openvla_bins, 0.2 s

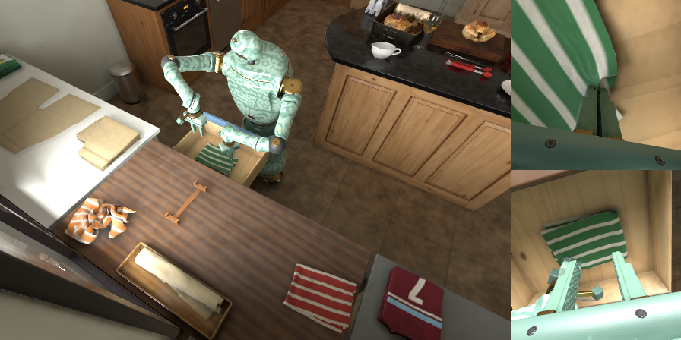R -298 -201 1398, -1 58 81, -86 -43 29, 40. L -153 -84 1633, -2 59 81, 91 -33 26, 2. Base. Camera 1920, 2 -58 -81

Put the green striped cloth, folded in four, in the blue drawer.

128 128 128 128 128 128 93 126 128 128 129 129 127 0 128 128 128
